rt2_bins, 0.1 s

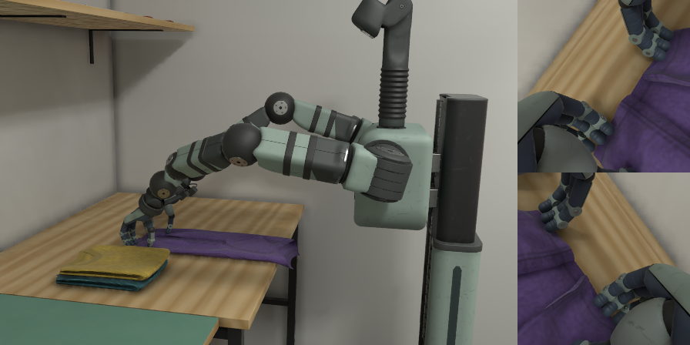R 673 -60 16, 0 10 -99, 97 25 2, 36, tips 13 15 104, 17 63 105, 4 63 105, -11 64 102. L 676 57 17, -2 -10 -99, -97 26 0, 36, tips 13 -14 105, 17 -63 105, 3 -63 105, -11 -64 102. Base. Camera 109 1371 497, 19 -96 -20, -98 -20 2

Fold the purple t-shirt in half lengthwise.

0 128 128 128 128 128 128 143 128 128 128 128 128 128 128 128 128 128 128 128 128 128 127 128 128 128 139 128 128 128 128 128 128 128 128 128 128 128 128 128 128 128
